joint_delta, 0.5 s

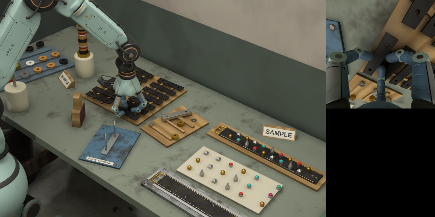R joints 27 19 109 8 43 -32, 388 -203 17, -1 1 -100, 100 -1 -1, 28, tips 0 -25 132, 17 11 132, -17 11 131. Torso joints 147. Base. Camera -756 -1236 1133, 65 49 -58, 62 -78 2

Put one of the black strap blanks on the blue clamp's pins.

R530432496497572566484t500504499i497497498m502497498 B500500500
